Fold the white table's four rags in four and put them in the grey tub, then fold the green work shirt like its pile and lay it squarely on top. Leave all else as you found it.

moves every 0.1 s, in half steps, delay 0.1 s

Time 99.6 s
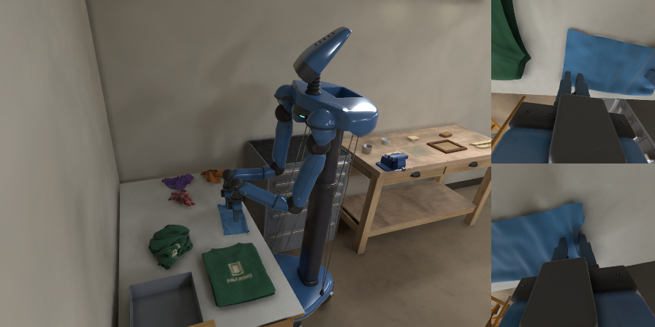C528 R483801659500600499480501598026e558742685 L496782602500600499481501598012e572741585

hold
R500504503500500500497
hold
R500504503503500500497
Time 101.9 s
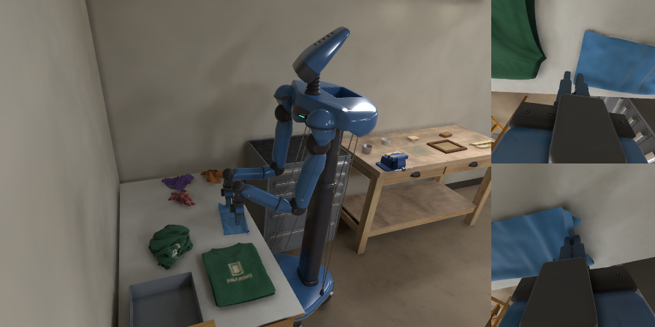C528 R483799658500600500481500598006e558742685 L500780591500600500481500598012e576741583

R502480494 L521488440500500500500
R502480494 L518486440499500504500
R501480496 L518486440498500509500
R499480494 L519486438
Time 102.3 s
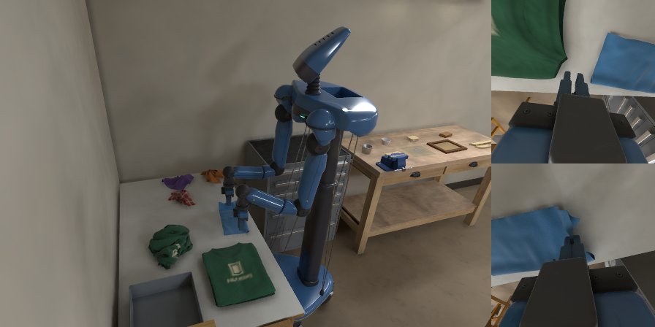C528 R483794657500600500481500598005e558742685 L504776577498600500481500598012e581742582

R501482493 L519488441
R501490496501500498500 L512492463
hold
hold
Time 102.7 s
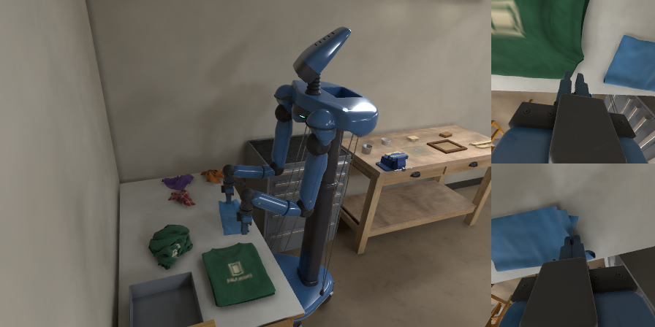C528 R483791656500600500481500598005e557742684 L507774567496600500481499598012e584742581

hold
hold
hold
R504478483
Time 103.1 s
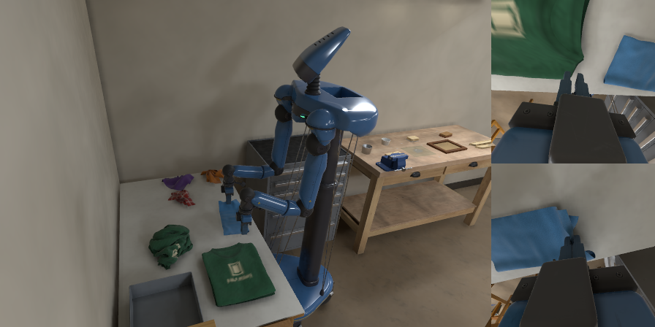C528 R483791656500600500481500598005e557742684 L507774568496600499481500598012e584742581

R506460467
R507458459
R508466458499500502500
R511472455
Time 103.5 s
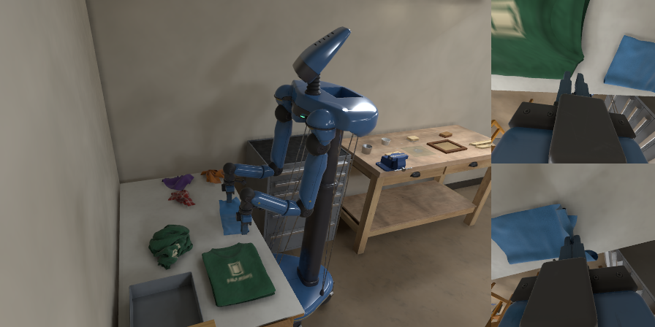C528 R485784649500600500481500598005e555742683 L507774568496600499481500598012e584742581

R511478452500500500500
R510482449
R510486446
R511490445
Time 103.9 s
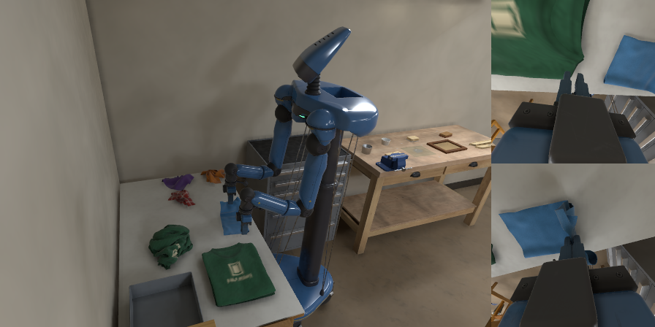C528 R487779638499600500481499598005e553742680 L507774568496600499481500598012e584742581

R511494445
R510502446
R512512448
R510520449
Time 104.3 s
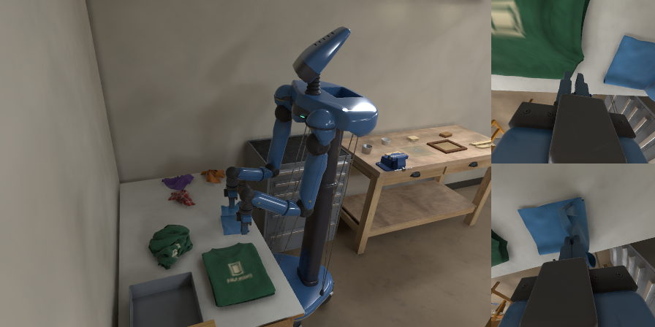C528 R489779626500600501481499598005e549741676 L507774568496600499481500598012e584742581

R509526451
R508528452
R508532455
R510534459
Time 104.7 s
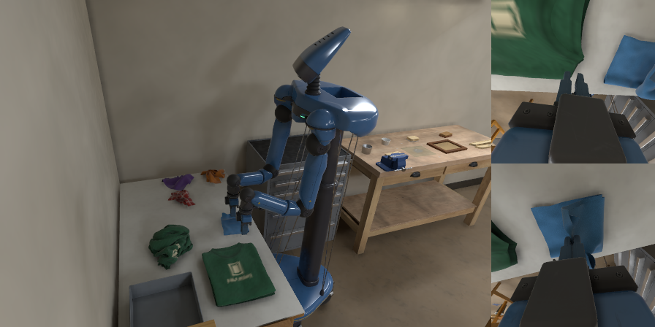C528 R492785615500600501481499598005e547740671 L507774568496600499481500598012e584742581

R507538462
R508542465
R507542469
R504526483
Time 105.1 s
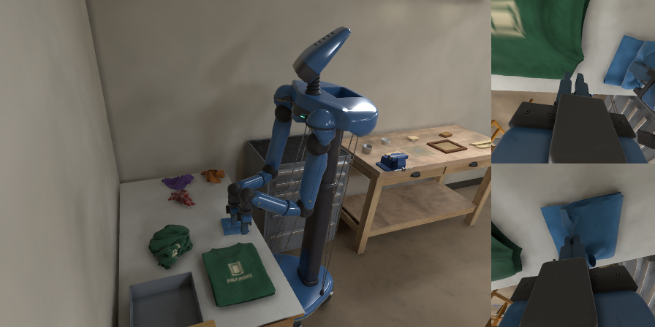C528 R493794606500600501481499598005e546739667 L507774568496600499481500598012e584742581

R501508496
hold
hold
R500498500512500502500
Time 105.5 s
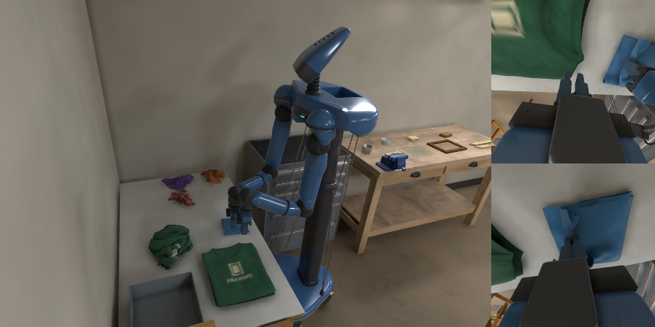C528 R493796605500600500481500598005e545738666 L507774568496600499481500598012e584742581

R500498500522500505500
R501496498526500506500
R500496500526500503500
R500496500526500503500
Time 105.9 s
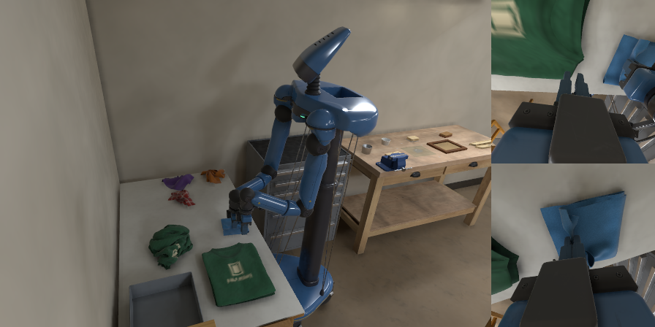C528 R494796605497599515481484597005e544737661 L507774568496600499481500598012e584742581

R500496500522500505500
R500496500513500503500
R502498501
hold
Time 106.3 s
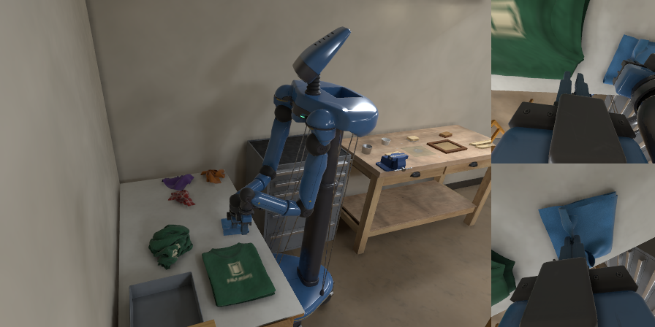C528 R494795605495596528482471594005e541734655 L507774567496600499481500598012e584742581

hold
R500500500500500500530
hold
hold
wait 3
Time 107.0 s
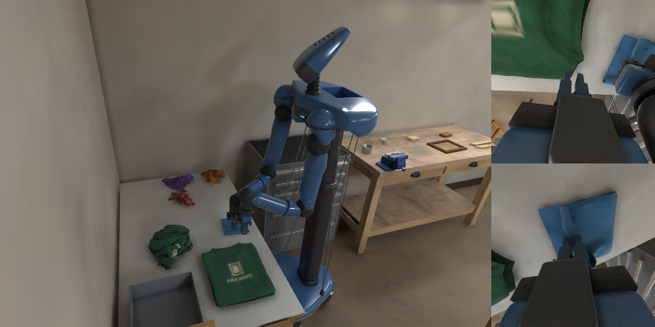C528 R494795605495596528481471594018e541734655 L507774568496600499481500598012e584742581

hold
hold
hold
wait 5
R503504493488500498500 L505500481
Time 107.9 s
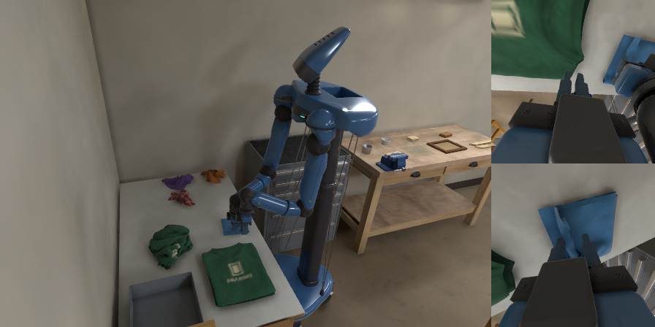C528 R494795605495596528482471594035e541734655 L507774568496600499481500598012e584742581

R510508485474500497500 L512500463
R515508481468500495500 L514498457
R517506475471500495500 L512498456
R521504471480500496500 L512500453
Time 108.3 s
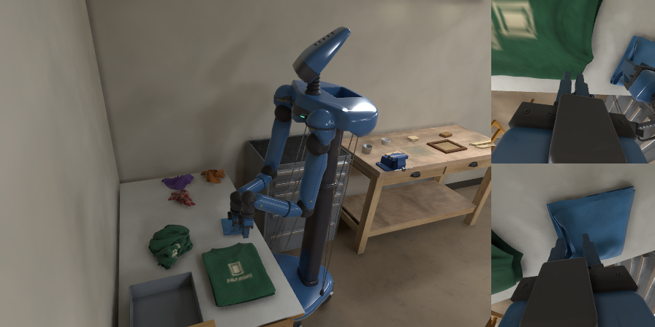C528 R496797601498599510481489598035e543736660 L509774560496600500481499598012e584742581

R525504466488500498500 L512500450
R526502465493500499500 L511500455
R526498465494500498500 L509500464
R520484472 L506500479
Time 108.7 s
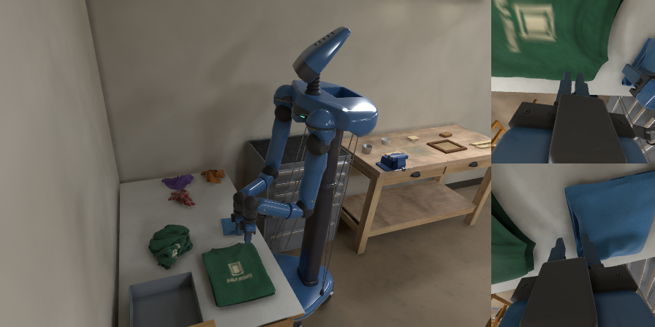C528 R501797594499600502481498598035e545737660 L512774550496600500481499598012e584742580

R514470483 L502498494
R510460490
R507458495
R502462501 L499500504
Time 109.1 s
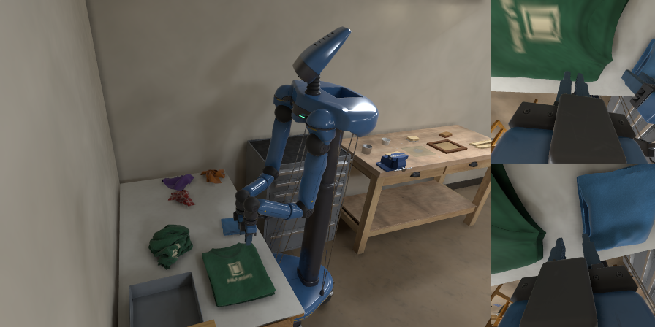C528 R504791590499600500481499598035e546736659 L512774548496600499481500598012e583742579

R498468509 L498500506
R496472517 L498500509
R494472523 L498500512
R492474532 L497500516
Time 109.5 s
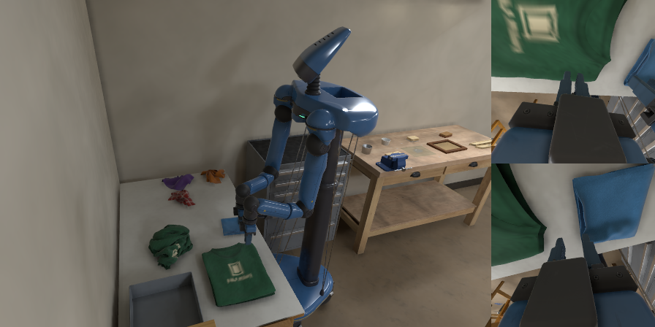C528 R504783593499600500481500598035e546737659 L512774550496600499481500598012e583742579

R491478539500500500500 L496498517
R489480545 L494498521
R486482553 L494500523
R485486560 L494500526
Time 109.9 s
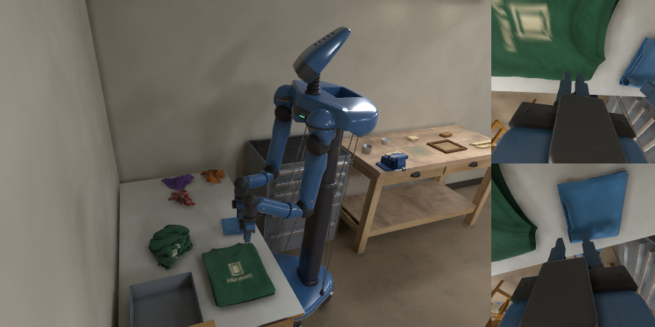C528 R501778602499600500481500598035e547738664 L511774554496600499481500598012e584742580

R487490561 L494500526
R491494539
L499498504
hold
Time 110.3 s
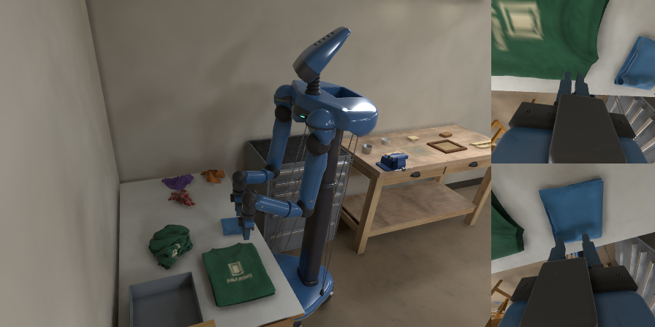C528 R499777612499600500481500598035e549740670 L510774558496600499481500598012e584742580

hold
hold
L500500500
R493498518 L496500515500500500540
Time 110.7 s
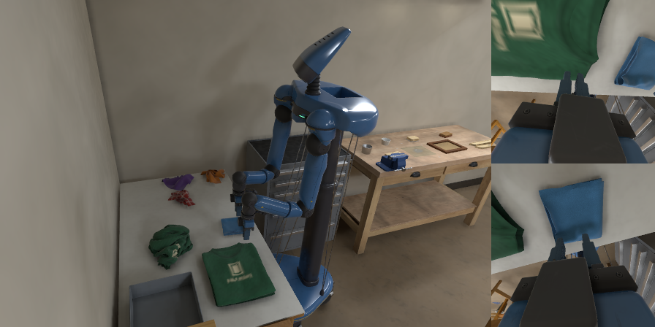C528 R499777612499600500481500598035e549740670 L510774558496600499481500598012e584742580

R483494550 L491500539
R473492571499500502500 L486500558
R471490574496500505500 L482502563499500504500
R471490571495500506500 L482502563501500506500
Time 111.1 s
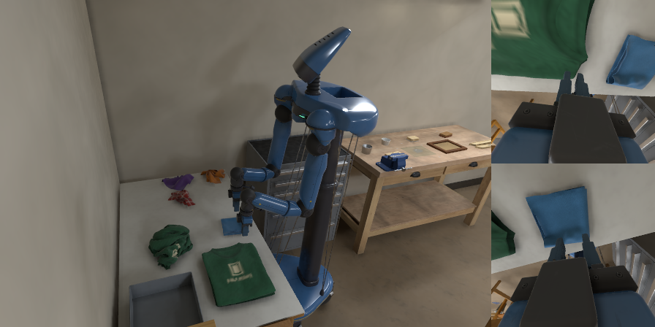C528 R495775623499600499481500598035e550741675 L507774567496600499481500598012e584742581

R470492569 L485502563
R469492567500500503500 L485504563503500497500
R467492566499500504500 L485506563502500491500
R467492563499500507500 L485504563502500491500
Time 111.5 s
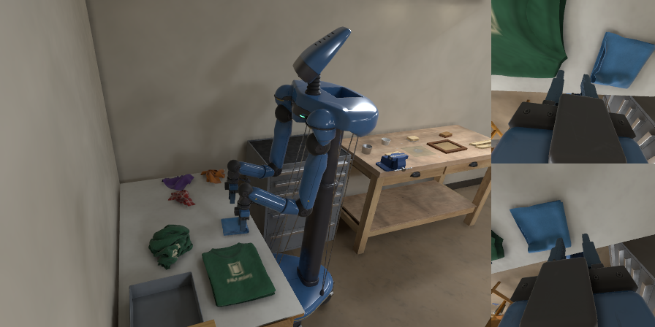C528 R488773638496600497481502598035e553742680 L504775581496600499481500598042e583742582

R467492563 L486504566
R468494564 L484506567501500498500
R470494563 L484506567
R468494562503500503500 L483510571
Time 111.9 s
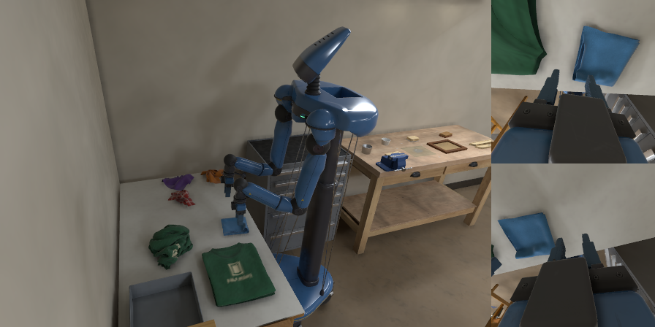C528 R480772652493600496480503598035e554742683 L500777596499600500481500598052e577742583

R464494561 L481514580
R461494558503500500500 L480520585501500498500
R461494558503502500500 L479524586
R462496557 L480528579
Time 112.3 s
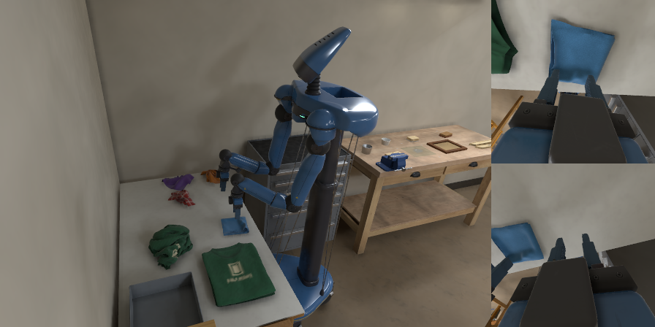C528 R472771666493600497480501598035e550741683 L496781613500600500481500598052e571740588

R461494551502500501500 L484532567
R465492546 L489538548
R470490540504500501500 L494542526
R474488533503500503500 L498554512
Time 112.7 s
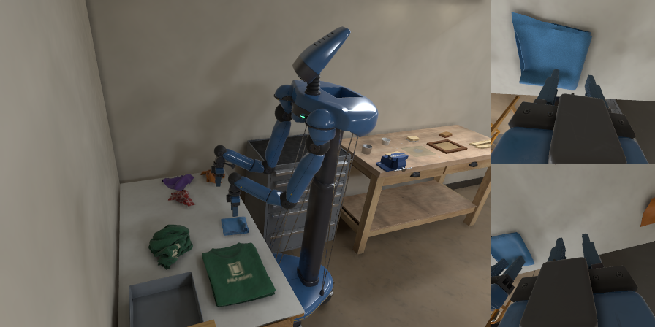C528 R464770677492600498481500598035e544740684 L493789627500600500481500598052e565738593

R473484527502500507500 L500570503
R481486521501500508500 L501560498
L501528498
hold
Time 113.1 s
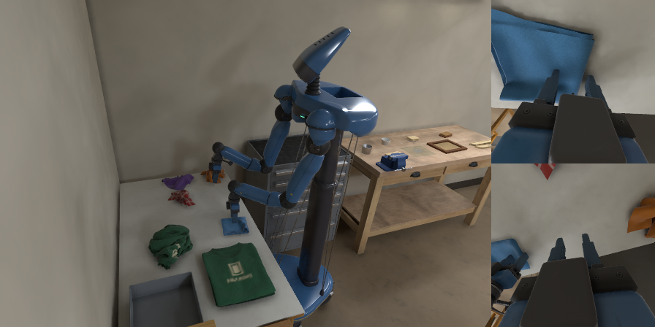C528 R459767682488599499481498598035e540740685 L493801627500600500481500598052e565738593

hold
hold
L500502500
hold
